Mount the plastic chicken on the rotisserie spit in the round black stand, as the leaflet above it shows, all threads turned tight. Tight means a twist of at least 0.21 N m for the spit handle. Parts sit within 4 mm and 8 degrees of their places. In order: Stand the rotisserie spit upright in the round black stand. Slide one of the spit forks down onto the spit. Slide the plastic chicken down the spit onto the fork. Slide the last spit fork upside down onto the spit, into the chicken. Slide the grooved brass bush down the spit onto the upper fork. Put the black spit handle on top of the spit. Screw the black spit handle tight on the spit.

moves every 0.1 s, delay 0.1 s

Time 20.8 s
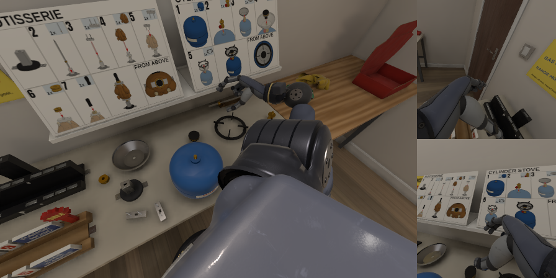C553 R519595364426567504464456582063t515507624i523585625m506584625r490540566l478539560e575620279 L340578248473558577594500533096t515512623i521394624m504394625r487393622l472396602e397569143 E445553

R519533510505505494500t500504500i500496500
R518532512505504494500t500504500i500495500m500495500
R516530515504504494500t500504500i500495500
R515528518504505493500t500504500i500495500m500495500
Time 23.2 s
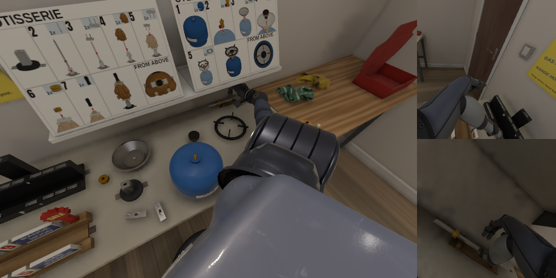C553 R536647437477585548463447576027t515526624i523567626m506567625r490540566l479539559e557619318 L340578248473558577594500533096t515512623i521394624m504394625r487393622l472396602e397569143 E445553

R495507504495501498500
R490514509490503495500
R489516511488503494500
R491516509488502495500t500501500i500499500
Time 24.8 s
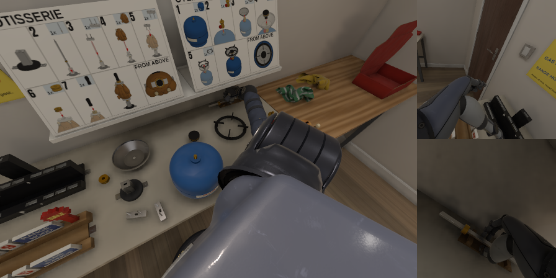C553 R532658442489596525462472588022t515528625i524565625m506565625r490540566l478539560e552613331 L340578248473558577594500533096t515512623i521394624m504394625r487393622l472396602e397569143 E445553

R500499500
Rt500497500
Rt501510499i500496500m500495500
Rt501512499i500495500
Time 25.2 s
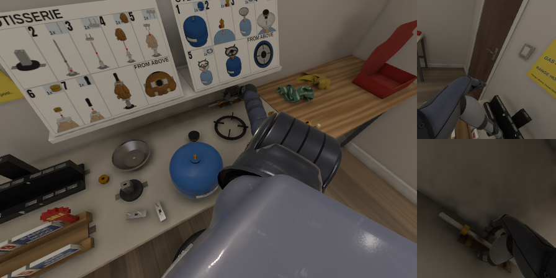C553 R532657442489596525462472588027t515523625i524565625m506564626r490540566l478539560e552613330 L340578248473558577594500533096t515512623i521394624m504394625r487393622l472396602e397569143 E445553

R500500500i500495500m500494500
Rt500507499i500495500m500494500
Rt500506500i500495500m500494500
Rt500505500i500495500m500499500
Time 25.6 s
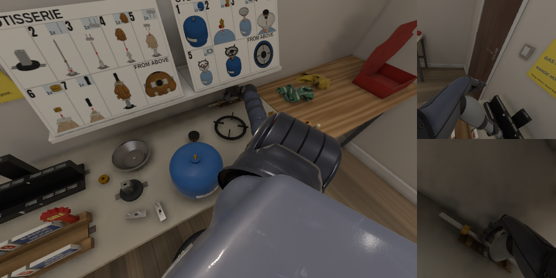C553 R532657442489596525462472588009t515534625i524558626m507557626r490540566l478539560e552613330 L340578248473558577594500533096t515512623i521394624m504394625r487393622l472396602e397569143 E445553

Rt500499500i500494500
Rt500507498i499497499m499495498l501500499
Rt501514495i498494497m499491496r500500497l501500497
Rt502520492i497492496m499489495
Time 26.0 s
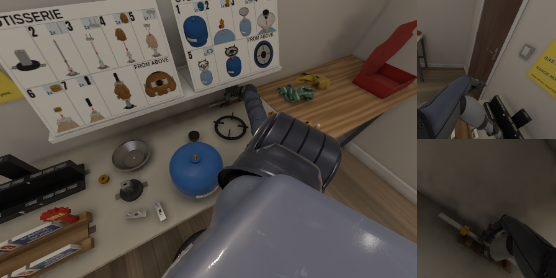C553 R532657442489596525462472588007t515535625i524556626m506556626r490540565l479539559e552613330 L340578248473558577594500533096t515512623i521394624m504394625r487393622l472396602e397569143 E445553

Rm500491496r500500497
Rt502519493i498491497m500490496r500500497l500500498
Rl501500498
Rr500500497l501501498
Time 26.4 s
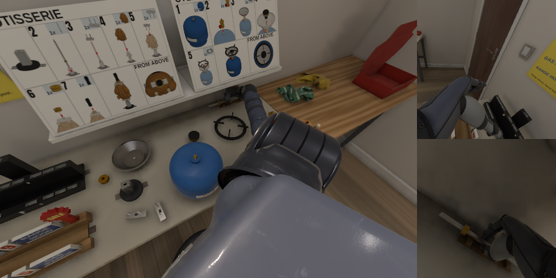C553 R532657442489596525462472588005t515536624i523556625m507556626r490540561l479539555e552613330 L340578248473558577594500533096t515512623i521394624m504394625r487393622l472396602e397569143 E445553

Rr500500497l500501498
hold
Rr500501497l500500498 Lr500502500
Li501500500m501500500r500520501l501508504
Rm498490495l500501498 Li502500500m502500500r501552487l503537506
Li502500500r502562458l507561486
